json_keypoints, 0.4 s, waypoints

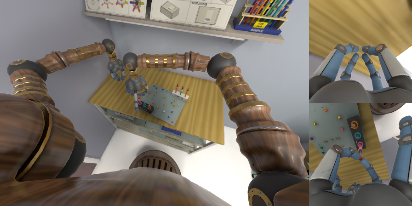R 529 219 1007, 0 0 -100, -21 98 0, 9, tips 0 -14 163, 132 0 168, 0 15 163, -138 0 164. L 715 444 962, 0 0 -100, -32 -95 0, 19, tips 0 20 179, 20 0 179, 0 -19 179, -19 0 179. Base. Camera 107 18 1612, 53 10 -84, 19 -98 0
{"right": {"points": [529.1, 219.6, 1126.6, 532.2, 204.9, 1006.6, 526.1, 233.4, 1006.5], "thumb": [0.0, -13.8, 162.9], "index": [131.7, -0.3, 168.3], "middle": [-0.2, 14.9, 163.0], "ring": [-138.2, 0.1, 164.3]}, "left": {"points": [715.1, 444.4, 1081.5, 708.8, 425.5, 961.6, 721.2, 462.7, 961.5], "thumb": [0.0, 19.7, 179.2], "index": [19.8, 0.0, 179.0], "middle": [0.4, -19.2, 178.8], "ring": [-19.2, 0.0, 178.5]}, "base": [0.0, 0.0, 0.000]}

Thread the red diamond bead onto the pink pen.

{"right": {"points": [530.2, 218.1, 1110.1, 532.0, 208.8, 990.1, 527.8, 228.3, 990.2], "thumb": [0.0, -11.2, 161.4], "index": [131.4, -0.3, 168.5], "middle": [-0.2, 11.4, 160.5], "ring": [-138.5, 0.1, 164.5]}, "left": {"points": [715.0, 444.6, 1081.4, 708.7, 425.8, 961.4, 721.0, 462.8, 961.3], "index": [19.7, 0.0, 179.0], "middle": [0.4, -19.3, 178.9], "ring": [-19.5, 0.0, 178.7]}, "base": [0.0, 0.1, 0.000]}
